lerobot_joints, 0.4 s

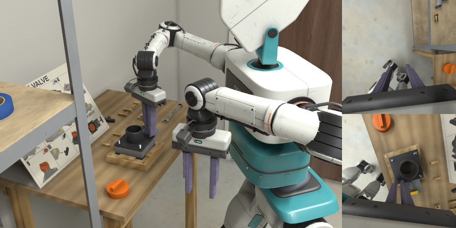R joints 106 56 -98 123 101 -90 -142, 370 -221 91, 0 0 -100, 47 -88 0, 12. L joints 143 56 -122 127 -59 85 -64, 330 230 168, 0 0 -100, 81 -58 0, 50. Torso joints 321. Base. Camera 583 1008 804, -20 -86 -46, -97 24 -2
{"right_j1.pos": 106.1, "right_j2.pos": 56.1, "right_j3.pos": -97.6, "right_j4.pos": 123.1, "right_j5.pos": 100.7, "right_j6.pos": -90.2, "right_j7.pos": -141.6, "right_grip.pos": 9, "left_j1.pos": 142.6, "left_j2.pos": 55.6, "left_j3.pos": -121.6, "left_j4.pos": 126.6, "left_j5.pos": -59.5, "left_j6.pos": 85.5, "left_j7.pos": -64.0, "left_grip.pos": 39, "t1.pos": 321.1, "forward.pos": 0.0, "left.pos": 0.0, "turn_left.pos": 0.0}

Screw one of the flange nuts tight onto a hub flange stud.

{"right_j1.pos": 108.7, "right_j2.pos": 55.8, "right_j3.pos": -101.0, "right_j4.pos": 122.9, "right_j5.pos": 101.4, "right_j6.pos": -88.3, "right_j7.pos": -90.4, "right_grip.pos": 0, "left_j1.pos": 142.5, "left_j2.pos": 55.5, "left_j3.pos": -121.6, "left_j4.pos": 126.6, "left_j5.pos": -59.6, "left_j6.pos": 85.4, "left_j7.pos": -64.0, "left_grip.pos": 39, "t1.pos": 321.8, "forward.pos": 0.0, "left.pos": -0.1, "turn_left.pos": 0.0}
